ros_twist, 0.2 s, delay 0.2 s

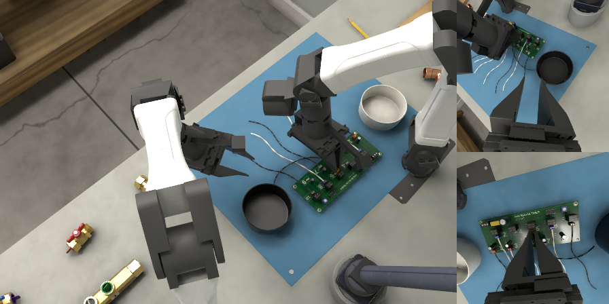R 177 -156 35, -27 1 -96, 7 100 -1, 7. L 288 2 124, -47 -48 -74, -36 87 -33, 30. Camera 37 289 945, 32 -31 -90, -72 -69 -2

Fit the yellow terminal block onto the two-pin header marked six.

right_twist: {linear: {x: 0.000, y: 0.000, z: -0.002}, angular: {x: 0.00, y: 0.00, z: 0.00}}
right_gripper: {position: 0.000}
left_twist: {linear: {x: -0.002, y: 0.000, z: 0.000}, angular: {x: 0.00, y: 0.00, z: 0.00}}
left_gripper: {position: 0.030}
